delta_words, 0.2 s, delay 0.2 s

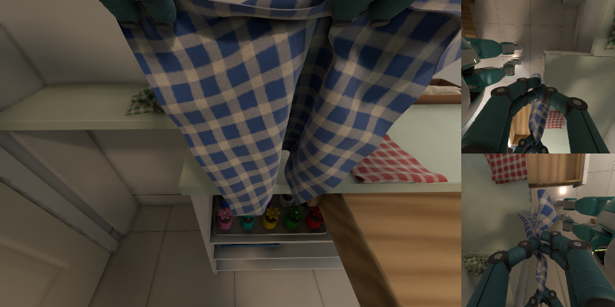R 81 3 142, 0 100 1, 0 1 -100, 0, tips 0 -5 143, 12 7 145, -12 7 145. L -53 5 142, -1 100 -1, 0 1 100, 0, tips 0 5 143, 12 -4 145, -12 -5 145. Base. Head 0 44. Camera 1044, 0 69 72, 100 0 0

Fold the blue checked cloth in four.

R down 1 near 8 tipnear 2t500515492i500487494m500487494 L down 1 near 8 tipnear 2t500486492i500511495m500512494 B500500500
